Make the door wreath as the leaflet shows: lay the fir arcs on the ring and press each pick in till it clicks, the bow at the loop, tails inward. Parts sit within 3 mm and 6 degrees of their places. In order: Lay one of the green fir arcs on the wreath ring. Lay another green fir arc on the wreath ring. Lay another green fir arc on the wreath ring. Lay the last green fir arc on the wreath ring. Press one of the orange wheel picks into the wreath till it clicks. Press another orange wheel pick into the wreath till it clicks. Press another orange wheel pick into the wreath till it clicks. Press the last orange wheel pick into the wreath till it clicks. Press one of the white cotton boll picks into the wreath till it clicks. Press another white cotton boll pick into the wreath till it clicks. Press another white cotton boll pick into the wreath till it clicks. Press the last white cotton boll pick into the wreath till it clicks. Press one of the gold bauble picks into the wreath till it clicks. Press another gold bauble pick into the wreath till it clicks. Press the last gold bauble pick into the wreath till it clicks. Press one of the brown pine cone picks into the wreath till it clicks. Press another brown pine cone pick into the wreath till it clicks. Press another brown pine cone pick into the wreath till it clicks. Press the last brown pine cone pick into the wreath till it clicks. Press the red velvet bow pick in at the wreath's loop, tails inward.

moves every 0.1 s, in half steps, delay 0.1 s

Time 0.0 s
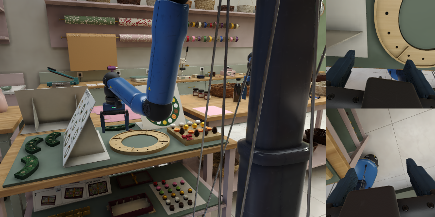C514 R628565583500600500597500526094e618528506 L443585501500600500597500526094e495543441

hold
L511494488500502503500
L525486469499508507500
L541474448501510511500
L550460432501510514500
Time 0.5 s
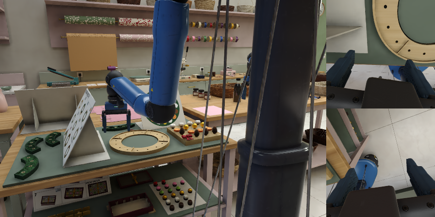C514 R628565583500600500597500526094e618528507 L447583496496600500597504522094e498543438

L541452424507512514500
L525450423516516512500
L494454428520516507500
L462462434521516503500
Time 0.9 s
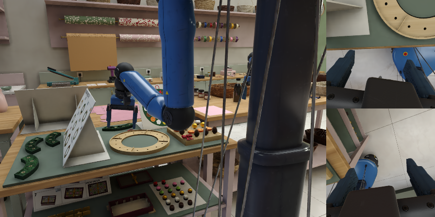C514 R629565582500600500597500526094e618528507 L454571478487598512599512512094e514544420

L434472442521516500500
L419484450520514499500
L411490456520514499500
L407494461518514497500
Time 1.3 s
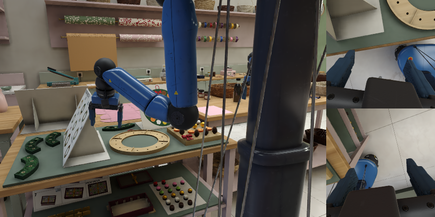C514 R628565583500600500597500526094e618528507 L440567468490596527599510503094e514544424

L406494465518512497500
L406492468518510497500
L405492472517512496500
L401494477518512495500
